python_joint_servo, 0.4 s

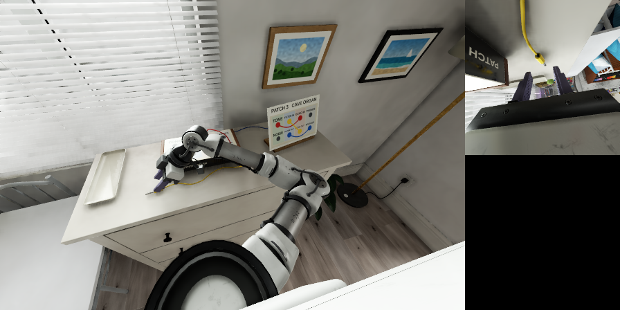R joints 64 75 -80 130 -74 68 -30, 603 153 50, -3 70 -71, -100 -5 0, 42. Torso joints 674. Base. Head -15 47. Camera 247 -20 506, 66 -17 -73, -25 -97 0
arm.servo_j([1.112, 1.301, -1.396, 2.262, -1.295, 1.186, -0.522])
arm.gripper.move(0.042)
torso.move(0.674)
base.move(0.000, 0.000, 0.000)
head.move(-0.256, 0.814)

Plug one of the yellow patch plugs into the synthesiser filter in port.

arm.servo_j([1.113, 1.299, -1.403, 2.266, -1.306, 1.178, -0.511])
head.move(-0.255, 0.814)
